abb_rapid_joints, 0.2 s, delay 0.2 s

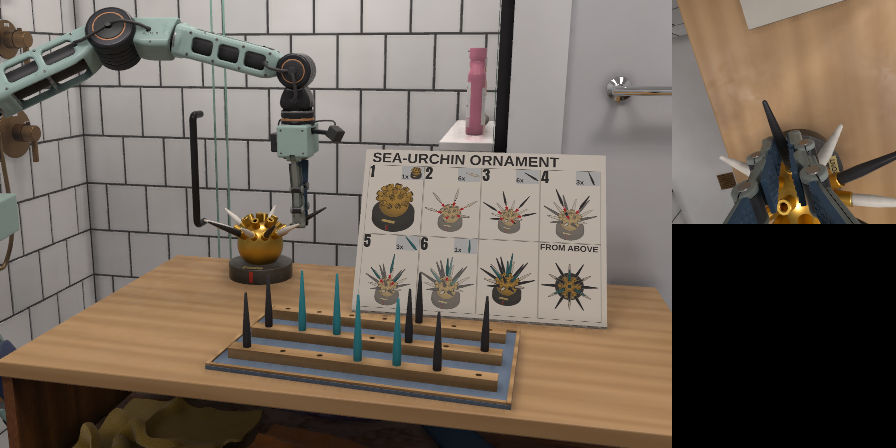R joints -20 59 -39 54 34 75 3, 688 42 126, 2 1 -100, -25 -97 -1, 11. Torso joints 374. Base. Camera 685 -1342 425, 5 97 -22, 100 -5 0
MoveAbsJ [-20.0,58.8,-38.5,54.3,33.9,75.2,3.2], vmax, fine, tool0;
g_MoveTo 10.6;
Set_torso [374.3];
Set_base [0.0,0.0,0.0];

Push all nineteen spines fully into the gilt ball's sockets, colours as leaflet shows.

MoveAbsJ [-20.5,58.3,-38.6,55.8,33.7,74.6,3.0], vmax, fine, tool0;
g_MoveTo 0.0;
Set_base [-0.1,-0.2,0.0];
